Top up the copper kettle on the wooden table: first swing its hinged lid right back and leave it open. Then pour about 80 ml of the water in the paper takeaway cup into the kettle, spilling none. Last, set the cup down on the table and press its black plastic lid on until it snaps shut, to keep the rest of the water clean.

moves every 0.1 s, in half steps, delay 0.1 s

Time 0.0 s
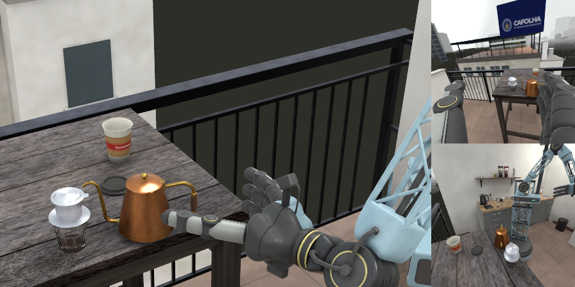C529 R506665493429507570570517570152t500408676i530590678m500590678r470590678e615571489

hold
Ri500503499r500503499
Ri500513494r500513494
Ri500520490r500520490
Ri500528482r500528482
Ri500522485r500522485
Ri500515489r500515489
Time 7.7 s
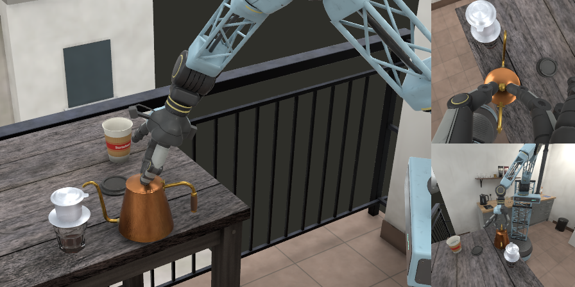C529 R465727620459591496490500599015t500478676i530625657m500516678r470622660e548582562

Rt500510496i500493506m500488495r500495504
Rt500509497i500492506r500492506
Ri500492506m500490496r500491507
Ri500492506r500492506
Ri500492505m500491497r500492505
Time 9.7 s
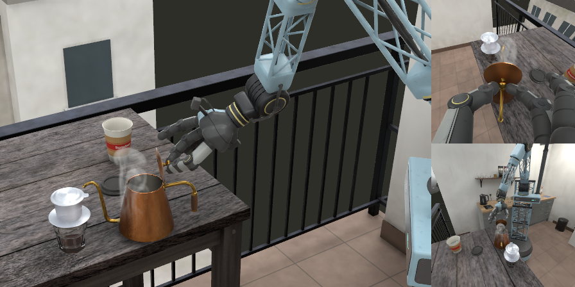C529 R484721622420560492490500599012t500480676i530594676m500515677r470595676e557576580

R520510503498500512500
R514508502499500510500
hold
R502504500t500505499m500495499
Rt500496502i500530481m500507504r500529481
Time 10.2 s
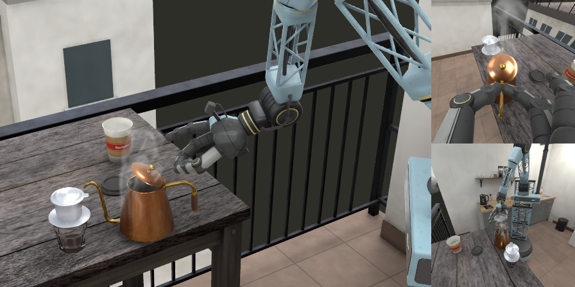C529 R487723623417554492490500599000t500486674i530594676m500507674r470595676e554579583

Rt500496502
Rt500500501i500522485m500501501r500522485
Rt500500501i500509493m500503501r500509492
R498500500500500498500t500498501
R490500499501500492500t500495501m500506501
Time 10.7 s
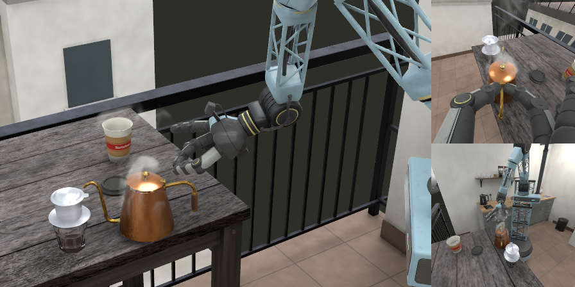C529 R486723622417555492490500599005t500484675i530625657m500512677r470623658e554579583

R480498497502500482500t500491501m500509501
R469496494504498472500t500491500m500511500
R461494493505500466500t500493500m500508500
R458492494505500464500
R458494494505500466500
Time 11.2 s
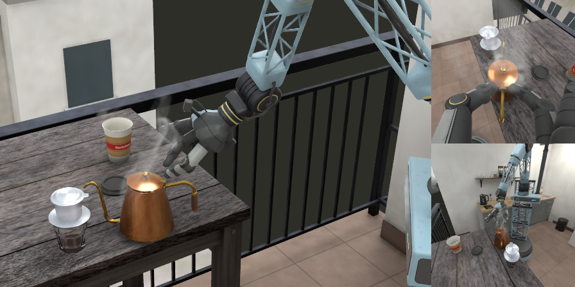C529 R479723621432573492489501599026t500474676i530625657m500524678r470624657e559574576

R462494497504500468500e498496469
R466496495504500470500e487504464
R467498493506500473500
R466506495506500475500
R466514497503500476500
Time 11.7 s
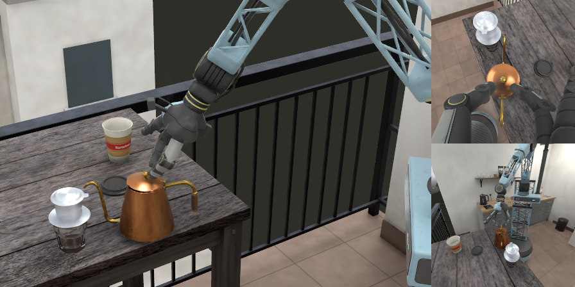C529 R469723621453588495489500599027t500474676i530625657m500524678r470624657e555576568

R472524496502500484500
R482528496
R494518499
hold
Rm500501501
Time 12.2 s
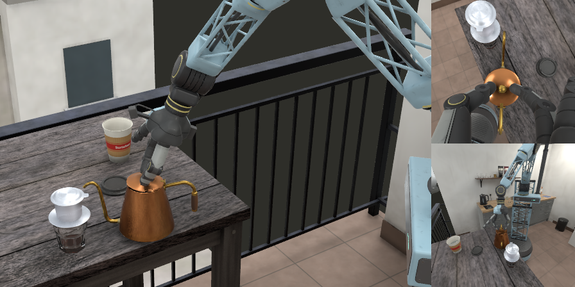C529 R465727620459591496489500599027t500473676i530625657m500524677r470624657e549581565

hold
Rt500502500m500500501
Rt500506500m500496501
hold
Rm500495500
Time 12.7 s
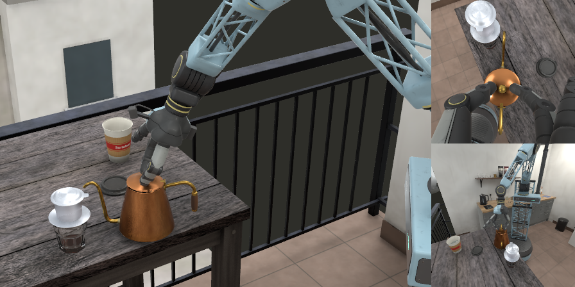C529 R465726620459591496489500599025t500475676i530625657m500523679r470624657e549581565

Rt500507499m500494499
Rt500507499m500493499
hold
Rt500506499m500493499
Rt500502499
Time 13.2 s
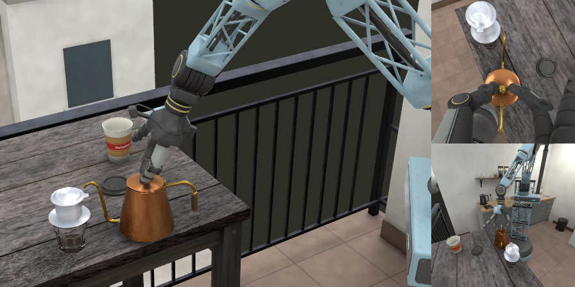C529 R465726620459591496489500599019t500479677i530625657m500521679r470624657e549580565

Rm500493499
hold
Rm500493499
Rt500502499m500493499
Rt500504499m500494498r500500501
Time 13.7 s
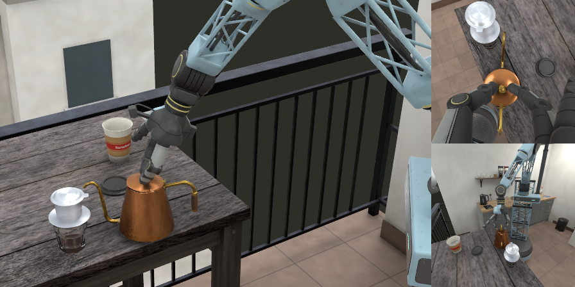C529 R465726620459591496490499599019t500477676i530625657m500519679r470624657e550580565

Rt500509497i500497503m500487495r500497503
Rt500513495i500493506m500481492r500493506
Rt500514495i500491508m500481492r500493506
Ri500492506r500492506
Ri500492506m500483493r500492506
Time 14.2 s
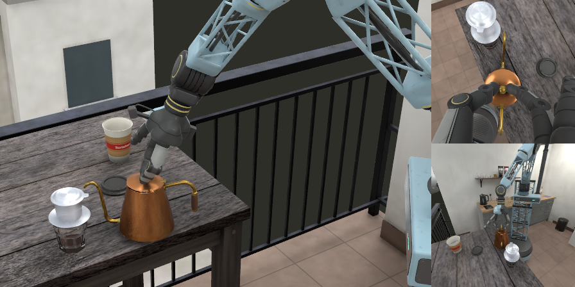C529 R465726620459591495489500599012t500480675i530616664m500515677r470618663e549581565

Ri500493505r500492506
Ri500497502r500492505
Rr500492505
R504500501499500504500i500501499r500492505
R506492501499500506500r500492505
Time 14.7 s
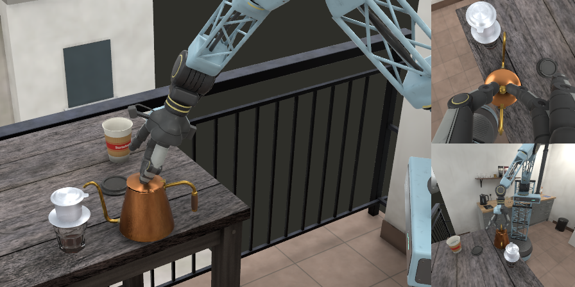C529 R465726620458591495489500599011t500481675i530605672m500515677r470606671e550580566

R512486502498500512500r500492505
R518480500500500516500
R524476503499500520500
R528478504497500522500
R534482503497500524500m500483493r500500499
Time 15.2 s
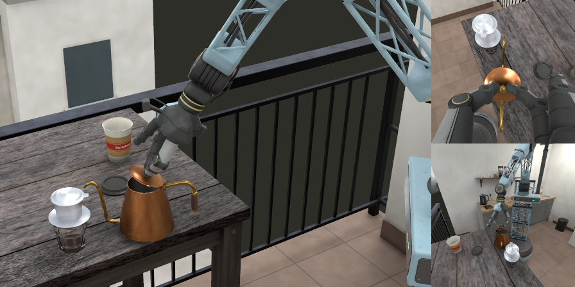C529 R469722620445583494490500599010t500481675i530603674m500515677r470598676e559574573

R536486503497500524500
R538490503497500524500
R538498505495498524500t500510496r500497501
R536502505495498524500
R536508505497500522500
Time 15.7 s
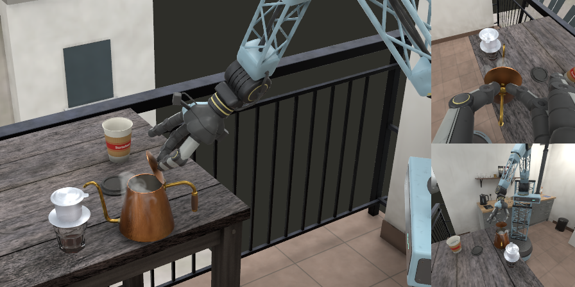C529 R479719621429569492489500599010t500482675i530603674m500515677r470596676e563571579

R534512503497500520500
R530514504498500518500
R524516503498500516500
R518514502498500514500
R512512502497500510500
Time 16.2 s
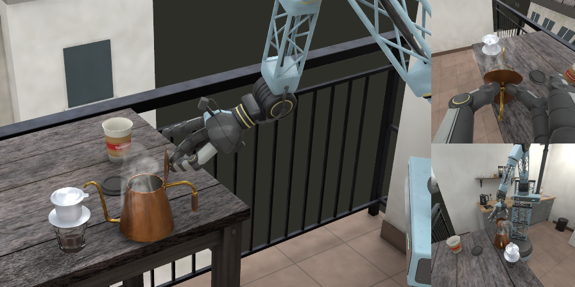C529 R486721622418557491489499599009t500482675i530603674m500515677r470595676e559576585

R508510501497500506500
hold
hold
R498504500500500500500
hold
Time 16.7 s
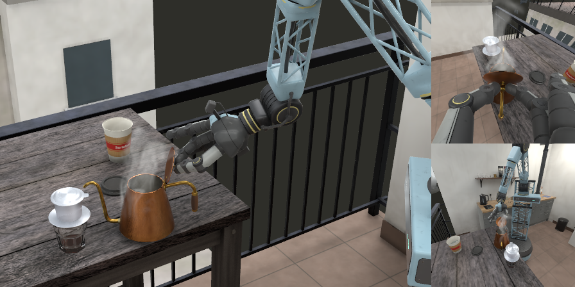C529 R487722622417554491489500599009t500482675i530603674m500514677r470595676e557577586

hold
R500500500500500500500
hold
hold
hold
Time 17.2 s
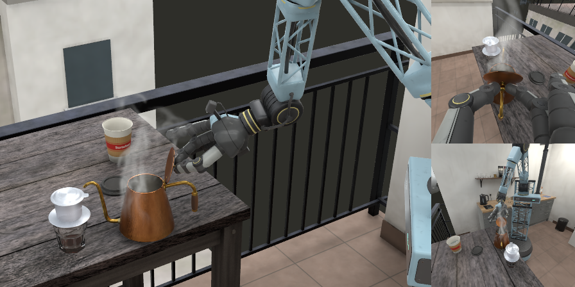C529 R487722622416554491489499599009t500482675i530603674m500514677r470595676e557577586

Rt500507497m500485493
Rt500503499i500502499m500494498
Rt500499500i500501500m500501500
hold
Rm500501500
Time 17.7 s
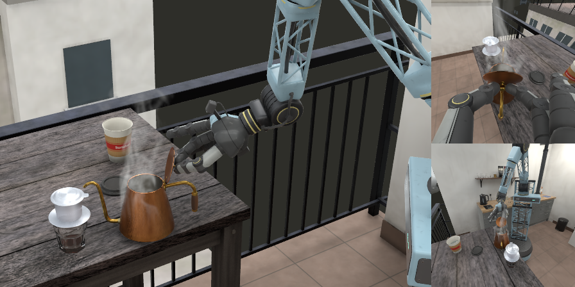C529 R487722622416554491489500599012t500481675i530603674m500516677r470595676e557577586

Rt500499500i500499500m500501500
Rt500497500i500502499m500503500r500504498
Rt500493500i500507496m500508500r500510495
Rt500491500i500514490m500509500r500519489
Rt500494501i500514490r500520488
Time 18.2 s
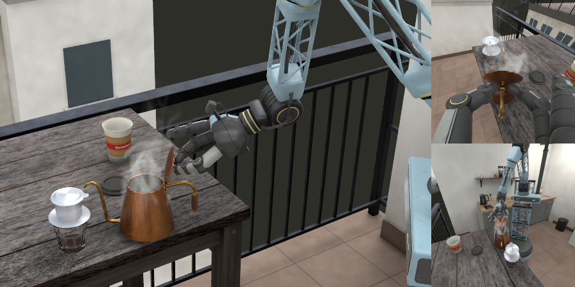C529 R487722622416554491489500599024t500475675i530609670m500522677r470604672e557578586

Ri500509493m500503501r500518488
Ri500507494r500511492
Ri500505496r500507494
Ri500506495r500504496
Ri500505496
